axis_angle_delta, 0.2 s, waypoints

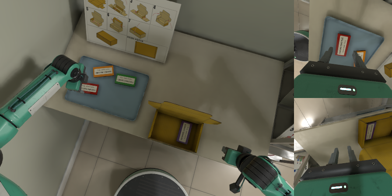R 516 -144 963, 24 10 -96, 0 99 10, 30. L 613 534 894, 0 -1 -100, 99 15 0, 66. Base. Camera 443 180 1798, 21 6 -98, 30 -95 1

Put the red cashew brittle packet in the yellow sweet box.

right position: 0.0 0.0 0.0
left position: 0.0 -0.1 -0.6; rotation: 0.78 -0.53 -0.35 0.4
base: 0.0 0.0 0.0
